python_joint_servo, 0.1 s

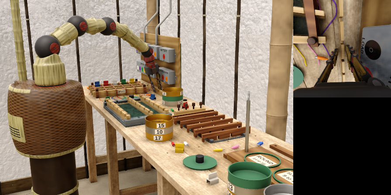R joints -5 64 19 40 -9 45 124, 894 52 38, 22 -9 -97, 90 -38 24, 28. Torso joints 306. Base. Camera -895 -1664 605, 68 69 -25, 71 -71 -3
arm.servo_j([-0.096, 1.115, 0.326, 0.702, -0.161, 0.782, 2.167])
arm.gripper.move(0.028)
torso.move(0.306)
base.move(0.000, 0.000, 0.000)

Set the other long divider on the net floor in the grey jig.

arm.servo_j([-0.095, 1.122, 0.328, 0.698, -0.162, 0.773, 2.167])
arm.gripper.move(0.000)
